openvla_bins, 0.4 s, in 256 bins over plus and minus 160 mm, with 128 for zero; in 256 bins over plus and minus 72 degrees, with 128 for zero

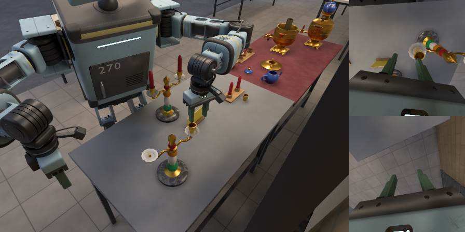R -307 164 594, 0 74 67, 62 53 -58, 54. L 89 0 814, 1 73 68, -86 36 -37, 49. Base. Camera 1565, 0 -73 -68

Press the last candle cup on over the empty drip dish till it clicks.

128 128 128 128 128 128 126 171 106 183 128 122 123 114 128 128 128
